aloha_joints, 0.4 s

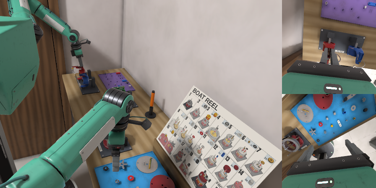R joints 69 53 -69 115 -100 98 -121, 518 -256 998, 0 0 -100, 0 -100 0, 110. L joints 52 124 -91 120 89 -42 18, 226 653 933, 16 6 -99, 36 -93 0, 11. Torso joints 680. Base. Camera 530 -764 1536, 9 86 -50, 100 -6 8
[0.905, 2.172, -1.584, 2.098, 1.550, -0.730, 0.319, 0.10, 1.208, 0.934, -1.212, 2.011, -1.738, 1.716, -2.114, 1.00, 0.680, 0.000, 0.000, 0.000]

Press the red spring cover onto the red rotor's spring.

[0.880, 2.093, -1.440, 1.991, 1.667, -0.912, 0.265, 0.21, 1.208, 0.930, -1.213, 2.008, -1.738, 1.717, -2.115, 1.00, 0.680, 0.000, 0.000, 0.000]
